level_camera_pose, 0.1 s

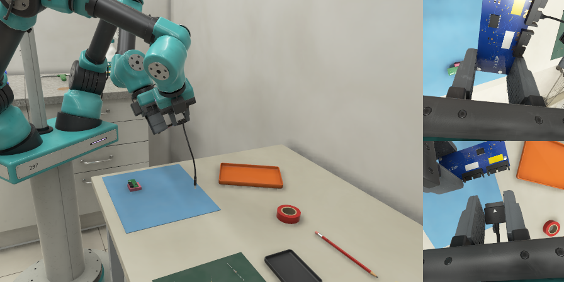R -76 290 897, 13 86 49, 91 -31 29, 26. L -137 342 939, 43 85 -29, 24 -42 -88, 39. Camera 523, 2 37 93, 100 -4 0
R481573474513586549591469529026 L466585485543585471524458412039

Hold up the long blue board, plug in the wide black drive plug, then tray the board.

R481571479511588545588470537000 L466585485543585471524458412029
